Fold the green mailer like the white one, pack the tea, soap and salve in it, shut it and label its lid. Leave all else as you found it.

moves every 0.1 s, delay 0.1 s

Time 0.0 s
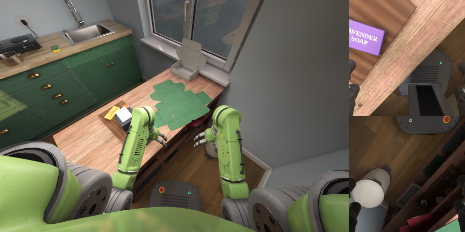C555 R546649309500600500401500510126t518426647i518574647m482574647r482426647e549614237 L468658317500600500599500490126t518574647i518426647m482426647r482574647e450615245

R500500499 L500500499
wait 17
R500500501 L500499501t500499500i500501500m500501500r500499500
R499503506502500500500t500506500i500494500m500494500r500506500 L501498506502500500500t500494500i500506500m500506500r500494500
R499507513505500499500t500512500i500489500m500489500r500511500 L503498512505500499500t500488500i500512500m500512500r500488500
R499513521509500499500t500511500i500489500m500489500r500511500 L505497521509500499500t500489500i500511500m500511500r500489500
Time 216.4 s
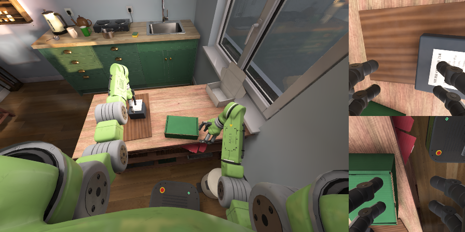C555 R543659326466594502494500400060t519462646i518538647m482538647r482462646e552621251 L425657379503597476489524597074t519545646i518455646m482456646r482545647e438593317

hold
hold
B501500500
B503501499
B504501499
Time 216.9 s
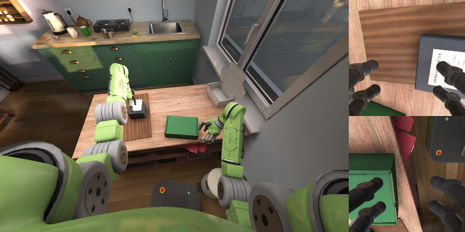C555 R543659326466594502494500400060t519462646i518538647m482538647r482462646e551621252 L425657379503597477489524597074t519545646i518455646m482456646r482545647e438593318

B505501499
B506501500
B507502499
B507502499
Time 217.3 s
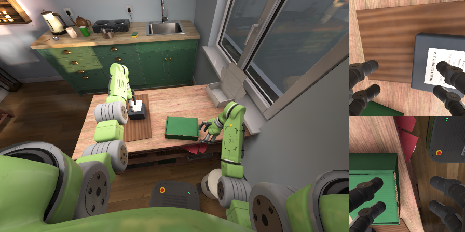C555 R543659326466594502494500400060t519462646i518538647m482538647r482462646e551621252 L425657379503597477489524597074t519545646i518455646m482456646r482545647e438593318

B508502499
B509502499
B509502498
B510502498
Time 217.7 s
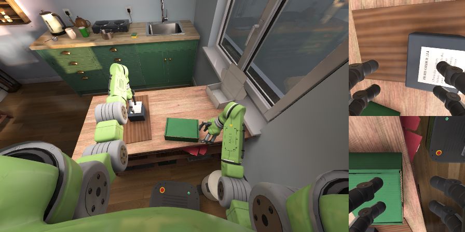C555 R543659326466594502494500400060t519462646i518538647m482538647r482462647e551621252 L425657379503597477489524597074t519545646i518455646m482456646r482545647e438593318

B510502499
B511503499
B510503498
B510503498
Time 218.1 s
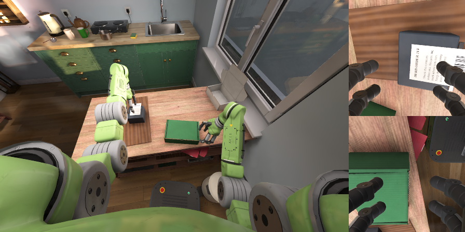C555 R543659326466594502494500400060t519462646i518538647m482538647r482462646e551621251 L425657379503597477489524597074t519545646i518455646m482456646r482545647e438593317

B510502499
B511502499
B510502498
B510502498
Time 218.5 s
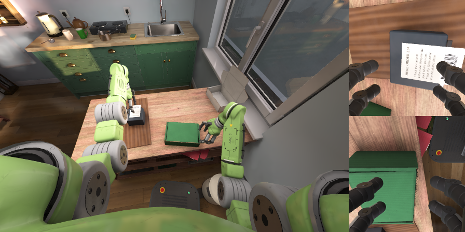C555 R543659326466594502494500400060t519462646i518538647m482538647r482462646e552621252 L425657379503597477489524597074t519545646i518455646m482456646r482545647e438593318

B509502499
B509502499
B507502499
B507502499
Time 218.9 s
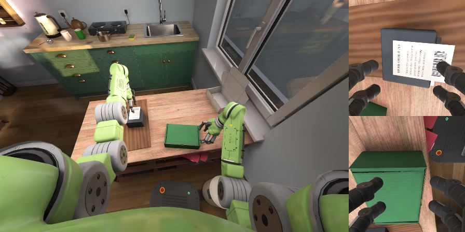C555 R543659326466594502494500400060t519462646i518538647m482538647r482462646e551621251 L425657379503597476489524597074t519545646i518455646m482456646r482545647e438593317

B506502499
B505501499
B504501499
B503501500
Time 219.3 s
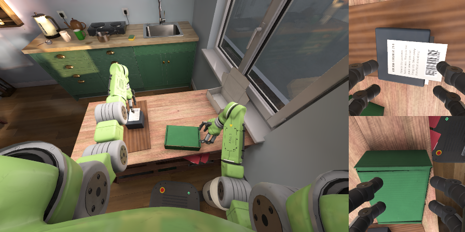C555 R543659326466594502494500400060t519462646i518538647m482538647r482462646e552621251 L425657379503597476489524597074t519545646i518455646m482456646r482545647e438593317

B502500500
hold
B501500500
hold
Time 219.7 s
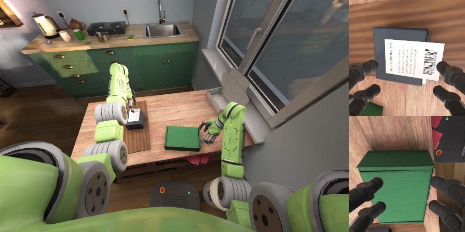C555 R543659326466594502494500400060t519462646i518538647m482538647r482462646e551621251 L425657379503597477489524597074t519545646i518455646m482456646r482545647e438593317

B502501500
B503501499
B503501499
B504501499
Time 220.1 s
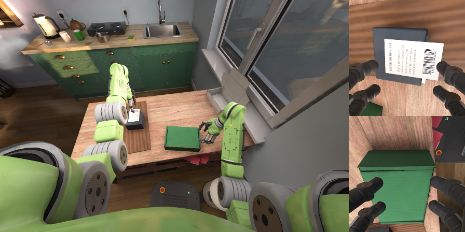C555 R543659326466594502494500400060t519462646i518538647m482538647r482462646e552621252 L425657379503597477489524597074t519545646i518455646m482456646r482545647e438593318

B505501500
B505501499
B504501499
B505501499
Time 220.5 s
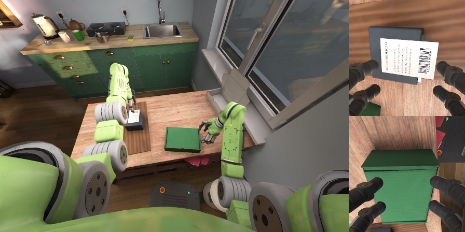C555 R543659326466594502494500400060t519462646i518538647m482538647r482462646e551621252 L425657379503597476489524597074t519545646i518455646m482456646r482545647e438593317

B505501500
B505501500
B504501499
B504501499
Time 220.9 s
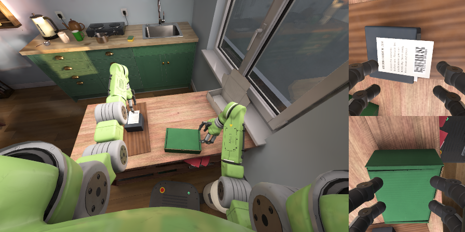C555 R543659326466594502494500400060t519462646i518538647m482538647r482462646e551621251 L425657379503597476489524597074t519545646i518455646m482456646r482545647e438593317

B503501499
B503501500
hold
hold
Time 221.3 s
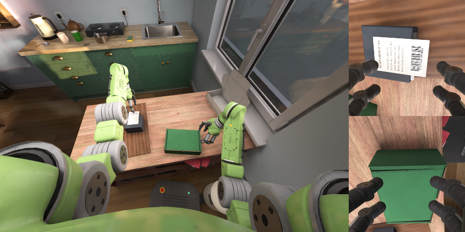C555 R543659326466594502494500400060t519462646i518538647m482538647r482462646e551621251 L425657379503597477489524597074t519545646i518455646m482456646r482545647e438593317

hold
hold
R501506498 L500506497
R501513497 L499514497
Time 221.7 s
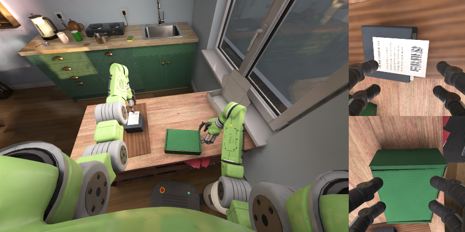C555 R543659326466594502494500400060t519462646i518538647m482538647r482462646e551622251 L425657379503597477489524597074t519545646i518455646m482456646r482545647e438593317

R501523496 L499524496
R501529495 L499529495500501500500
R501529495 L499529495
R501524496 L499522497
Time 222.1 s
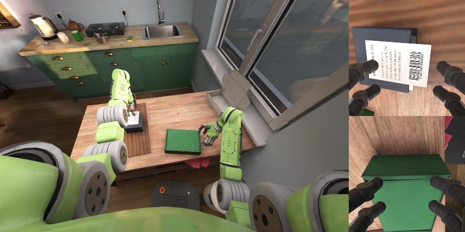C555 R543670325466594502494500400060t519462646i518538647m482538647r482462646e551627248 L425668377503597476490524596074t519545646i518455646m482456646r482545647e438599317

R501517498 L500514498
R500511498 L500508498t500497500i500503500m500503500r500497500
R500507498 Lt500495500i500506500m500505500r500495500
R500506498500501500500 L501500498t500495500m500505500r500495500
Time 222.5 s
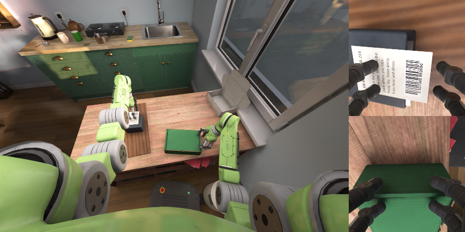C555 R544676324466594503494501400060t519462646i518538647m482538647r482463646e551629247 L424674377503597476490524597071t519544646i518457646m482457646r482544647e437601317

Lt500495500i500505500m500505500r500495500
L501499498t500495500i500505500m500505500r500495500
Rr500499502 Lt500495500i500505500m500505500r500495500
L501498498t500495500i500505500m500505500r500495500
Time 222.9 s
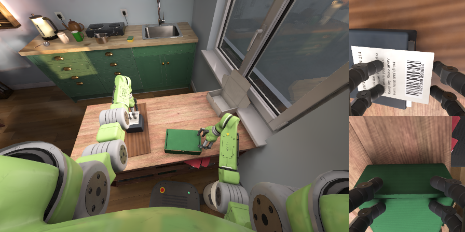C555 R544676325465594504493502400060t519462646i518538647m482538647r482463645e551629248 L424674377503597476490524597058t519537647i518463646m482463646r482538647e438602317

Rr500498502 Lt499500500i500505500m500505500r500495500
Lt500501500i500504500m500505500r500495500
L500498499i500504500m500505500r500495500
Rr500497502 L501498498i500504500m500505500r500495500
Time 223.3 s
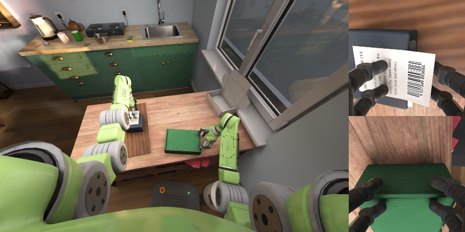C555 R544676325465594504493502400060t519462646i518538647m482538647r482463646e551629248 L424674377503597476490524597052t518536647i518468646m482469646r482532647e438602316

Li500504500m500505500r500495500
Rm500500499r500496502 Li500504500m500505500r500495500
L500498499i500504500m500505500r500495500
Rm500501500 L500498500i500504500m500505500r500495500
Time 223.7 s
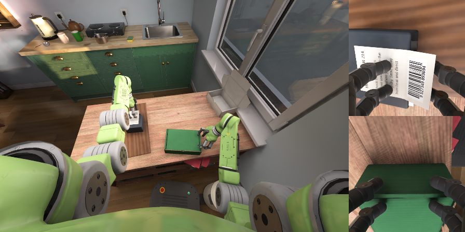C555 R544676325465594504493502400060t519462646i518538647m482538646r482463646e551629247 L425674376503597476490524597047t519537647i518473646m482474646r482526647e438602316

Li500504500m500505500r500495500
Rr500495501 L501499501i500504500m500505500r500495500
Rm500499500r500495502 L501499501i500504500m500505500r500495500
Rm500499500 L500498502i500504500m500505500r500495500
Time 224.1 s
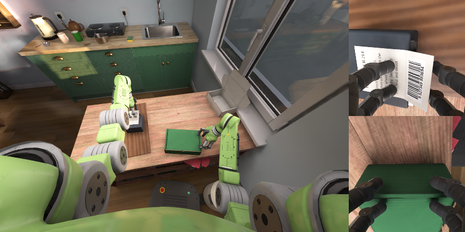C555 R544676325465594504493502400060t519462646i518538647m482539647r482463646e551629247 L424673377503597476490524597043t519537647i518478646m482480646r482521647e438601317

Rr500494502 Li500504500m500505500r500495500
L501498501i500504500m500505500r500494500
L501498501i500504501m500505500r500494500
Rr500493501 L501498502i500504501m500505500r500494500
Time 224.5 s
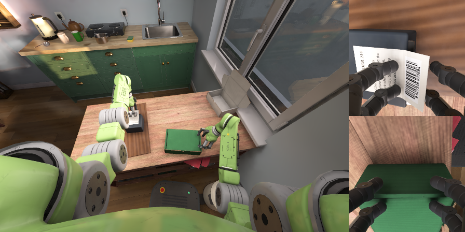C555 R544676325465594505493502400060t519462646i518538647m482538647r482463647e551629247 L424673378503597476490524597038t519537647i518483646m482487647r482513647e438600318

Li500505500m500505500r500494500
L500498501i500506500m500505500r500494500
L500498501i500506500m500505500r500494500
L500498502i500505500m500501500
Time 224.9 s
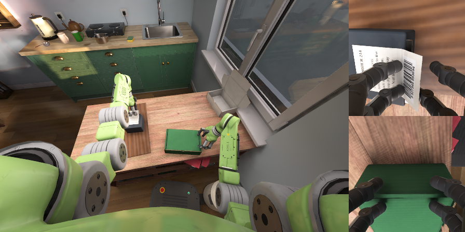C555 R544676325465594504493502400060t519462646i518538647m482538647r482463646e551629247 L424673378503597476490524597032t519537647i518488647m482490647r482508647e437600319

Rr500493501 Li500506500r500499499
Rr500493502 L500498502t500497500i500505498m500507497r500494497
L500498502t500492499i500512494m500514494r500487494
L500498503t500487497i500518490m500521490r500480490
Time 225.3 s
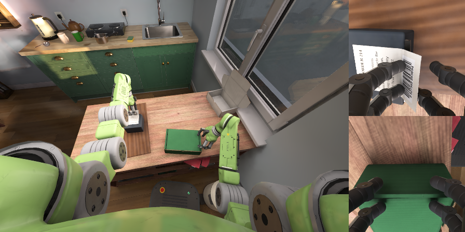C555 R544676325465594504493502400060t519462646i518538647m482538647r482462646e551629248 L424672379503597476490524597028t519535647i518491647m482490647r482507647e437599320

Lt500488497i500520489m500522488r500478488
Rr500492501 L500498503m500521489r500480489
Li500509496m500522489r500483491
L501500500i500503499
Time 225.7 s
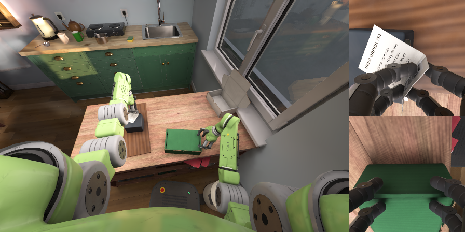C555 R544676325465594504493502400060t519462646i518538647m482538647r482463646e551629248 L424672380503597476490524597000t519523644i518507639m482491647r482502645e437598321

Li500501500
hold
Li500502499r500482490
hold
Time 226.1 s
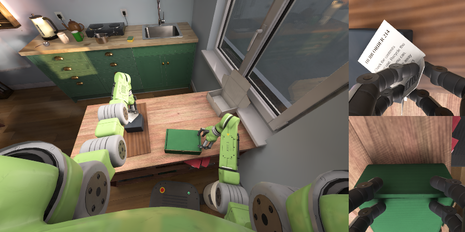C555 R544676325465594504493502400060t519462646i518538647m482538647r482462646e551629248 L424672380503597476490524597000t519523644i518507639m482492647r482502645e437598320

hold
Rr500491502 Lt500499500
hold
hold
L501497499
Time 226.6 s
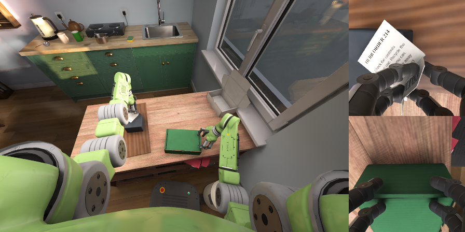C555 R544676325465594504493502400060t519462646i518538647m482538647r482462646e551629248 L424672380503597476490524597000t519523644i518507639m482492647r482502645e437598320

L501493497
L501486495
L502482493
L502478490
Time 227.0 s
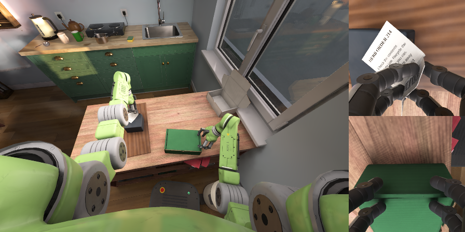C555 R544676325465594504493502400060t519462646i518538647m482538647r482462647e551629247 L424667378503597477490523597000t519523644i518507639m482492647r482502645e438598318

Rr500490502 L502475487
L502472486
L503469485i500502498
L507468483499499500500
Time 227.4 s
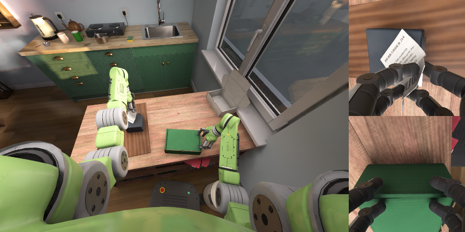C555 R544676325465594504493502400060t519462646i518538647m482538647r482462647e551629248 L425657374503597477490523597000t519523644i518507639m482492647r482502645e439595312

Rr500490501 L513469482499498500500
L523478482498495499500i500502499
L532488482498491499500
L537496483497487499500
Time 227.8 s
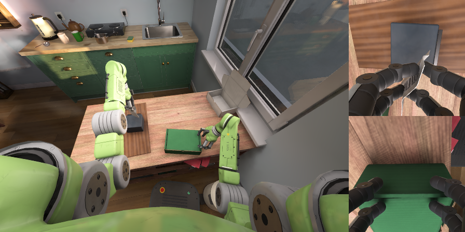C555 R544676325465594504493502400060t519462646i518538647m482538647r482462647e551629248 L432646366504597477485524596000t519522644i518507639m482492647r482502645e443591304

L540500483497484498500
L540502483497482497500
L540502483497482497500m500521489
L540502484497482498500
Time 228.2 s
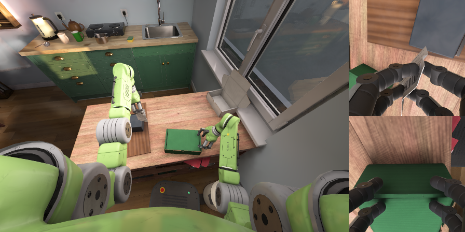C555 R544676325465594504493502400060t519462646i518538647m482538647r482462647e551629248 L448646359512596476463527589000t519522644i518507639m482492647r482502645e448595297

L540502484498482498500
L541502483498482497500
L540502482497482497500
L539502483497482497500
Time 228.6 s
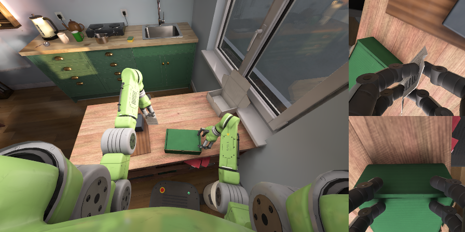C555 R544676325465594504493502400060t519462646i518538647m482538647r482462646e551629248 L465646352521595478442531576000t519522644i518507639m482492647r482502645e452600289

L539502483498482497500
L540502483498482498500
L540502483498482498500e508518481
L540502484498482497500
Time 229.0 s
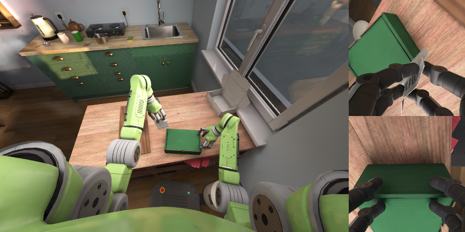C555 R544676325465594504493502400060t519462646i518538647m482538647r482462646e551630248 L483647344529594482425534557000t519522644i518507639m482492647r482502645e455608281

L539502483498482497500e506518483
L539502483497482497500
L539502483497481497500
L540502483498481497500
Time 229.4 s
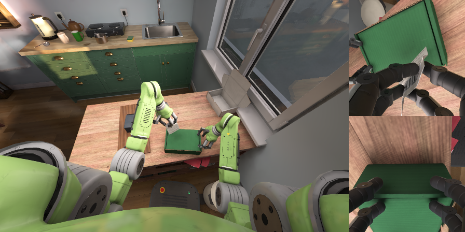C555 R543675325465594504493502400060t519462646i518538647m482538647r482461646e551629248 L499647337537592488414538534000t519522644i518507639m482492647r482502645e458616274

L539501483498482498500
L538501484498485498500
L536501485498487498500
L528501488499491498500
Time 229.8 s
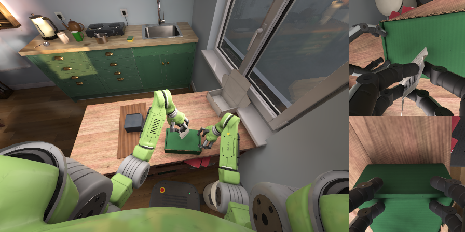C555 R543675325465594504493502400060t519462646i518538647m482538647r482461646e551629248 L518648330541591496409541510000t519522644i518507639m482492647r482502645e461624270

L519500492
L509500496
hold
hold
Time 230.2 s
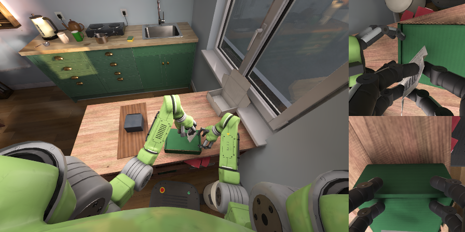C555 R543675325465594504493502400060t519462646i518538647m482538647r482461646e551629248 L523648327542591498410542507000t519522644i518507639m482492647r482502645e462625270

Rr500492501
hold
Rr500492502
L500500501500499500500
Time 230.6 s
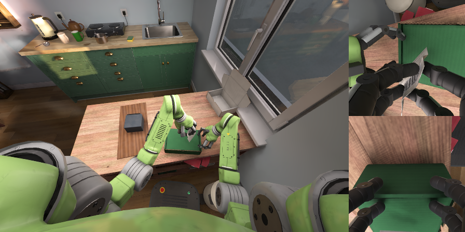C555 R543675325465594504493502400060t519462646i518538647m482538647r482461646e551629248 L523648327542591497410542507000t519522644i518507639m482492647r482502645e462625270

L499501502
hold
R500506499 Li500503498
Rr500492501
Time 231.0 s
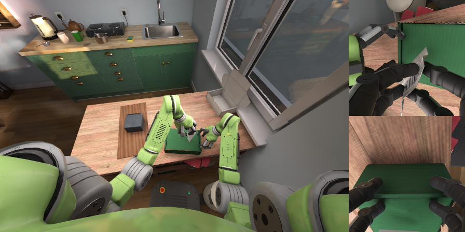C555 R543675325465594504493502400060t519462646i518538647m482538647r482462647e551629248 L523648328542591498410542506000t519522644i518507639m482492647r482502645e462626270

hold
L500500500499499500500
L501500500498496500500
L501501500497492500500
Rr500493501 L501502500496488500500
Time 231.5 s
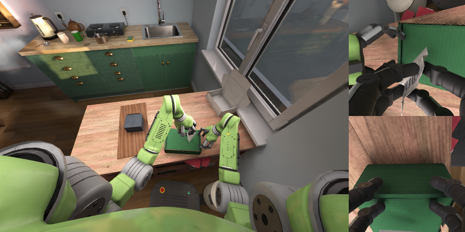C555 R543675325465594505493502400060t519462646i518538647m482538647r482462647e551629248 L523648328542591498409542501000t519522644i518507639m482492647r482502645e462626270

L501503500495485500500
L502502500495483499500
L502503500495483499500
L501503500495483500500
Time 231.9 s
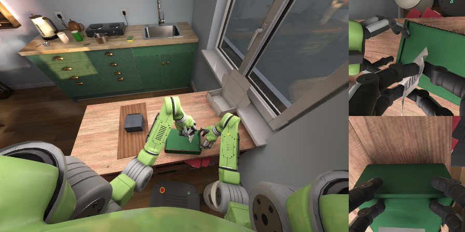C555 R543675325465594504493502400060t519462646i518538647m482538647r482462646e551629248 L524649328543590501413542475000t519522644i518507639m482492647r482502645e462628268

L501503499494483500500
L501502499495483499500
L501502500496486499500
L501502500497490500500m500521490
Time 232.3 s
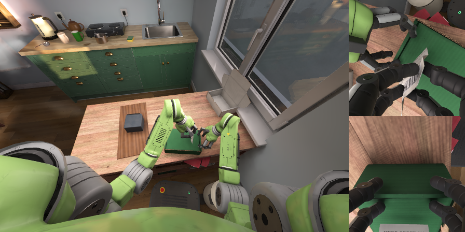C555 R543675325465594504493502400060t519462646i518538647m482538647r482461646e551629248 L524650328543590505422540452000t519522644i518507639m482492647r482502645e461630267

L501501500498495500500
L500500500499498500500
hold
Rr500494502 L500500500
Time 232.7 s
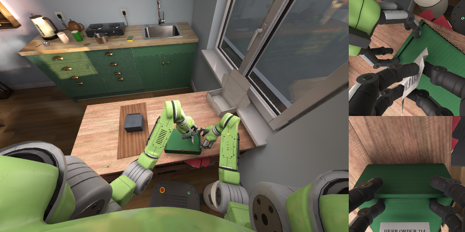C555 R543675325465594504493502400060t519462646i518538647m482538647r482461646e551629248 L524650328543590506424539447000t519522644i518507639m482492647r482502645e462630267

hold
L500502500
L499505500
L497509500
L493513501
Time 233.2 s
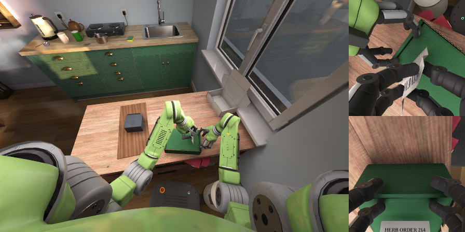C555 R543675325465594505493502400060t519462646i518538647m482538647r482462647e551629248 L524652328543590506424539448000t519522644i518507639m482492647r482502645e461631266

L488515501500501500500
L484515501500501501500
L483516501500501502500i500502499m500522489r500482491
L483516501500501504500
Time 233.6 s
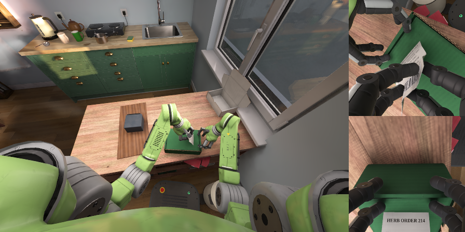C555 R544675325465594505493502400060t519462646i518538647m482538647r482462647e551629248 L519658328542591505423538448000t519523644i518507639m482492647r482503645e458633263

L485517501500502506500
L487518501500502509500m500521489r500482490
Rr500494501 L490518501499502512500
L493517501499502515500
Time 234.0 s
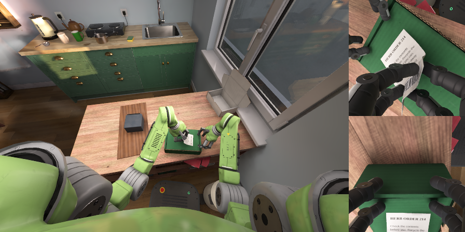C555 R544675325465594505493502400060t519462646i518538647m482538647r482462647e551629248 L511667328530595503418528451000t519523644i518507639m482492647r482503646e458633263

L496513501499501517500
L498510501499501518500
L500508500500501516500
L500508500500501513500
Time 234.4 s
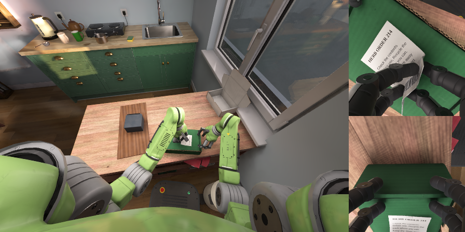C555 R543675325465594505493502400060t519462646i518538647m482538647r482462646e551629248 L510671329509600502413509452000t519523644i518507639m482492647r482503646e463630267

L500507500500500509500
L500506500500500505500
L500506500
L500506500499500501500
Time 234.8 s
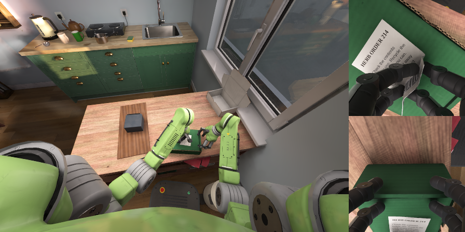C555 R543675326465594504493502400060t519462646i518538647m482538647r482461646e551629249 L510673329497600503412499452000t519522644i518507639m482492647r482503645e465629269

Rr500496501
hold
Rr500496502
L498505500499500498500
